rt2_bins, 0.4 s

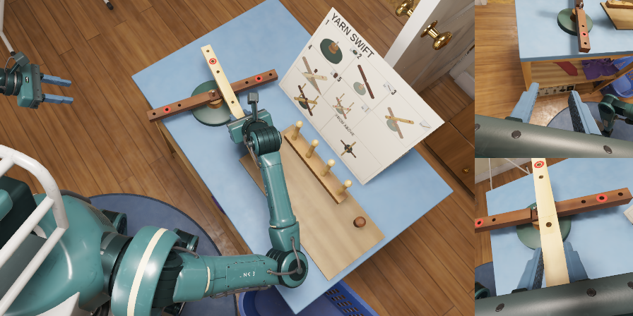R 517 -266 126, 55 45 -70, 63 -78 0, 29. L 447 218 157, 37 -64 -67, -87 -49 -1, 45. Base. Camera 68 -382 1074, 32 9 -94, 27 -96 0

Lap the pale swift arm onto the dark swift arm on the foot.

0 154 177 121 128 127 122 255 128 128 128 128 128 128 150 128 128 128
